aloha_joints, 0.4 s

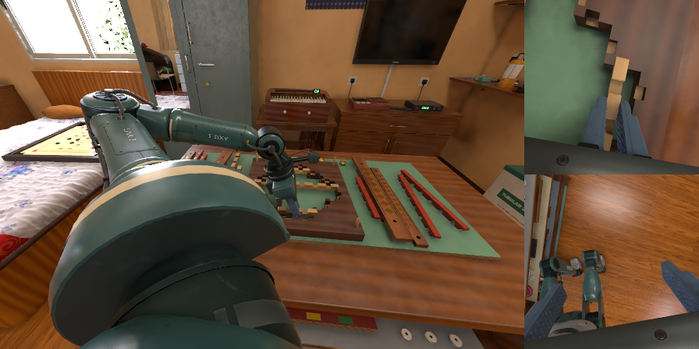R joints -7 130 35 98 -45 103 -151, 350 -329 1141, 0 0 -100, 0 -100 0, 110. L joints 66 112 -77 131 -84 56 -12, 309 400 843, 31 -20 -93, -50 -87 2, 13. Torso joints 285. Base. Head 66 35. Camera 65 80 1230, 34 75 -57, 91 -41 0
[1.151, 1.949, -1.343, 2.289, -1.473, 0.982, -0.203, 0.12, -0.121, 2.276, 0.605, 1.717, -0.790, 1.806, -2.630, 1.00, 0.285, 0.000, 0.000, 0.000, 1.149, 0.607]

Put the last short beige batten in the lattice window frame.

[1.145, 1.952, -1.353, 2.296, -1.495, 0.962, -0.195, 0.06, -0.121, 2.276, 0.605, 1.717, -0.790, 1.806, -2.630, 1.00, 0.285, 0.000, 0.000, 0.000, 1.149, 0.607]
